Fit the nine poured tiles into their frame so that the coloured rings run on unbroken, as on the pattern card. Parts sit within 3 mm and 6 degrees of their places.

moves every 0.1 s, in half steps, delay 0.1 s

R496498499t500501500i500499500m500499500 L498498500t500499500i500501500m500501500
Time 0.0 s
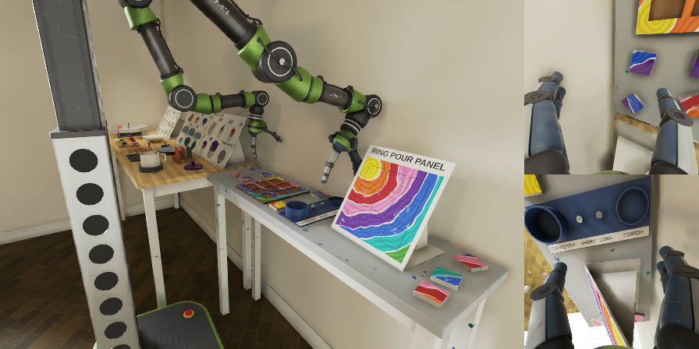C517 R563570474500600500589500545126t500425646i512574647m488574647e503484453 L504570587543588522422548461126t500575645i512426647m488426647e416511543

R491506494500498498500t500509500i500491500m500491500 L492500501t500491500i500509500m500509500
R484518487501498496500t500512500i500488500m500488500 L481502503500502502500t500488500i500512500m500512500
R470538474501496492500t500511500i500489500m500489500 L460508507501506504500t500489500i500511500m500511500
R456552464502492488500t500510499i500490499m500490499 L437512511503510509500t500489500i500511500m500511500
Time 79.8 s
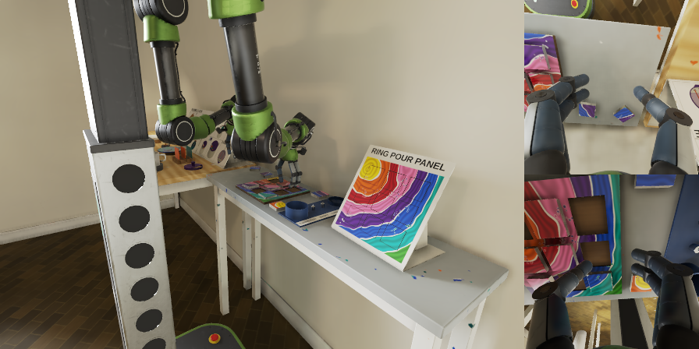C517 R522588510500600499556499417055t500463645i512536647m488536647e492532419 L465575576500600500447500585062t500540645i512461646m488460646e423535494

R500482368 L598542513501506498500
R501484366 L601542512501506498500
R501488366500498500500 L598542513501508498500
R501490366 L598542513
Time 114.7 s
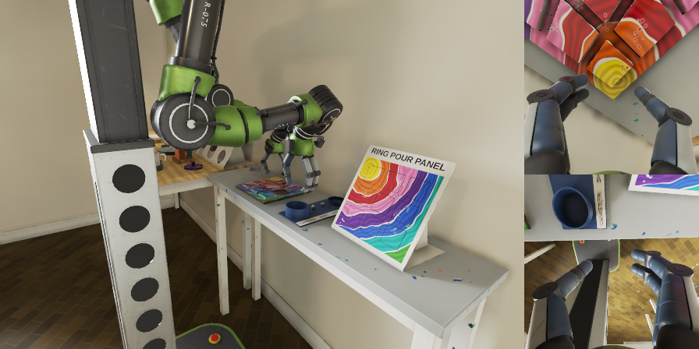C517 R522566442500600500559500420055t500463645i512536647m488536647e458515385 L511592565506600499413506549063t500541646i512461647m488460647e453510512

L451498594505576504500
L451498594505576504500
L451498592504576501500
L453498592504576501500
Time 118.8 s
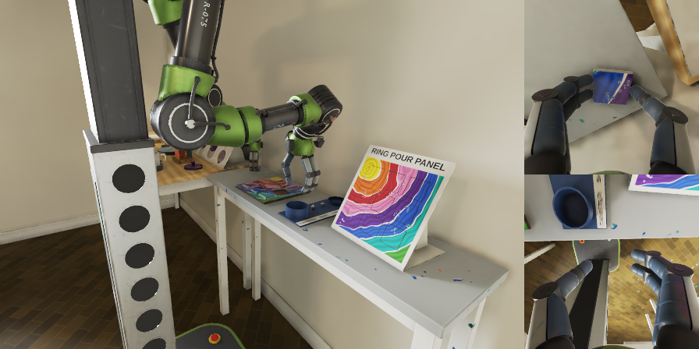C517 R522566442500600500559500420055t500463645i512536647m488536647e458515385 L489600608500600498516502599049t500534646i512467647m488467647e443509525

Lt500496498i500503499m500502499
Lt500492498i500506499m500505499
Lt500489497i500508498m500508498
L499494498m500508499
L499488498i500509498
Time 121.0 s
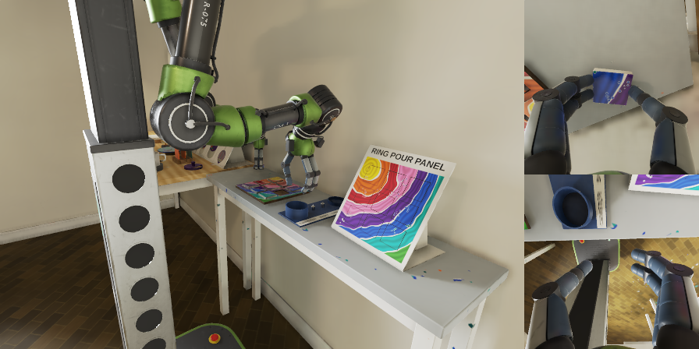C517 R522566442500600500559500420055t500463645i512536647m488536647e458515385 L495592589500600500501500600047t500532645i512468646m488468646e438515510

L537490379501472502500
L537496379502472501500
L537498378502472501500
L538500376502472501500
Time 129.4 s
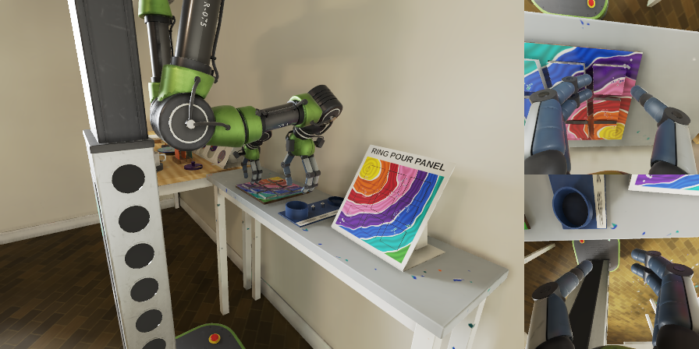C517 R522566442500600500559500420055t500463645i512536647m488536647e458515385 L485592538497600506447493584054t500536645i512464646m488465647e417519489

hold
hold
L488494513
L477490528
L462486551498500499500
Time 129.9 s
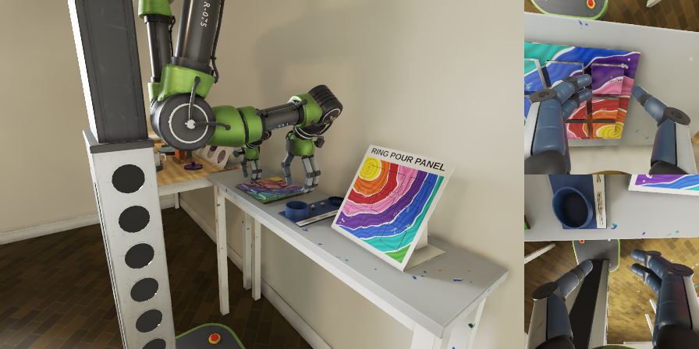C517 R522566442500600500559500420055t500463645i512536647m488536647e458515385 L483591540497600506447493584054t500536645i512464646m488465647e417519489

L451484567496500499500
L440480580497500497500
L434478587497500497500
L433476590499500498500
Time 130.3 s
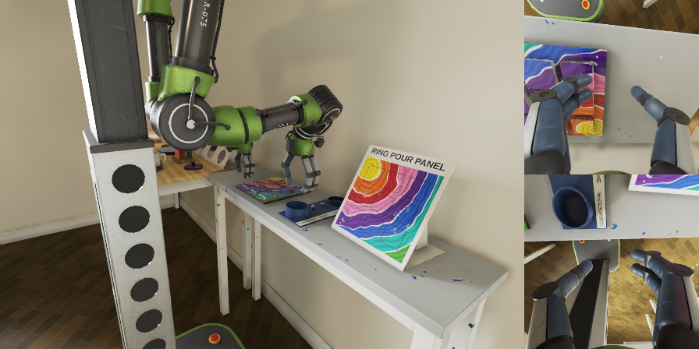C517 R522566442500600500559500420055t500463645i512536647m488536647e458515385 L475589551498600503447496584054t500536645i512464646m488465647e416519488

L433476590499500498500
L438476586499500498500
L443478579498500499500
L454482563
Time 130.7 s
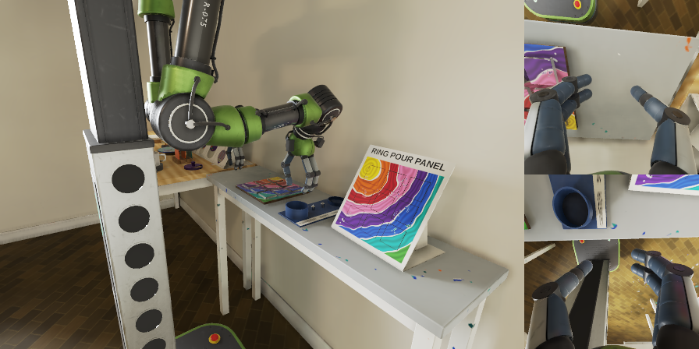C517 R522566442500600500559500420055t500463645i512536647m488536647e458515385 L463584569500600500447500585054t500536645i512464646m488465647e418519487

L463488545500500500500
L479492527
hold
hold
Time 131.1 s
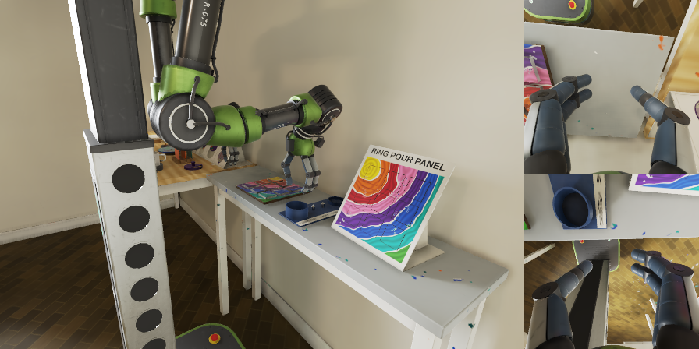C517 R522566442500600500559500420055t500463645i512536647m488536647e458515385 L459583575500600500447500585054t500536645i512464646m488465647e420519489

hold
hold
hold
L499500498
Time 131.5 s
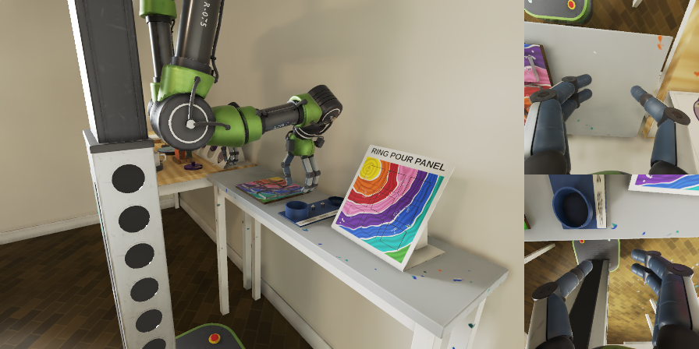C517 R522566442500600500559500420055t500463645i512536647m488536647e458515385 L459583575500600500447500585054t500536645i512464646m488465647e420519489

hold
hold
hold
hold
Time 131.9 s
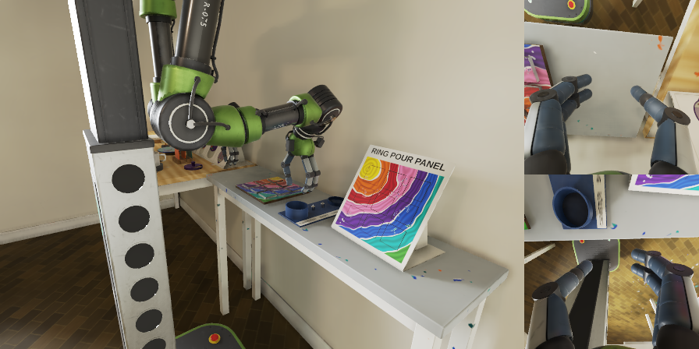C517 R522566442500600500559500420055t500463645i512536647m488536647e458515385 L458583575500600500447500585054t500536645i512464646m488465647e419519489

hold
hold
hold
hold
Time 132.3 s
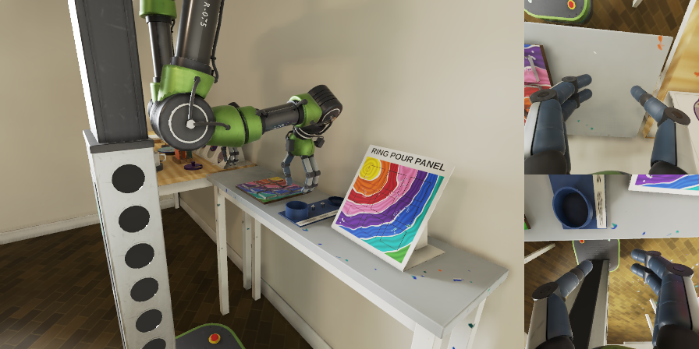C517 R522566442500600500559500420055t500463645i512536647m488536647e458515385 L458583575500600500447500585054t500536645i512464646m488465647e420519489

done
